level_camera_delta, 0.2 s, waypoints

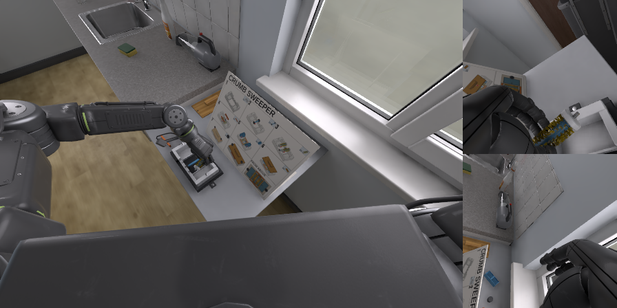R 128 82 350, 0 100 0, -9 0 100, 81, tips 13 -10 103, 18 89 104, 3 90 105, -11 90 102, -24 88 86. L -107 543 265, -6 100 5, -84 -8 54, 18, tips 12 -24 105, 20 -55 105, 5 -55 106, -9 -35 47, -18 -35 42. Base. Head -5 62. Camera 652, 0 88 47, 100 0 0

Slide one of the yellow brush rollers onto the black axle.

R500500500t500500500r500500500 L459507533502524503485t501488497i500506498m500507498r500501501l500500500
